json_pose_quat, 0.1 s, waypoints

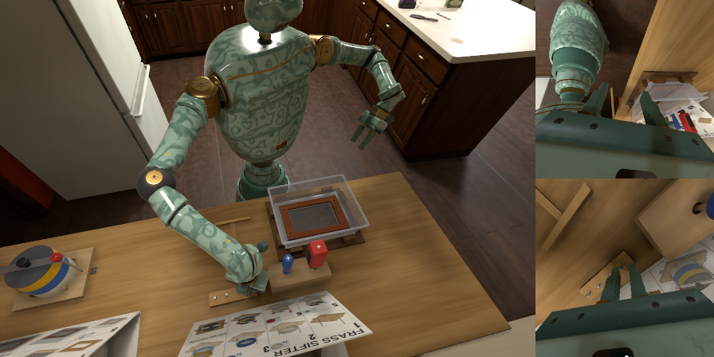R 507 -413 53, -1 0 -100, 81 58 -1, 17. L 341 249 136, -2 -55 -83, 87 -42 26, 57. Base. Camera 721 -485 854, -50 36 -78, 61 79 -2
{"right": {"position": [0.507, -0.413, 0.053], "rotation": [0.004, -0.457, -0.890, 0.002], "gripper": 0.017}, "left": {"position": [0.341, 0.249, 0.136], "rotation": [0.245, 0.829, 0.479, -0.153], "gripper": 0.057}, "base": [0.000, 0.000, 0.000]}

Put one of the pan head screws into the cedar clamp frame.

{"right": {"position": [0.504, -0.418, 0.026], "rotation": [0.003, -0.457, -0.890, 0.002]}, "left": {"position": [0.341, 0.248, 0.136]}}
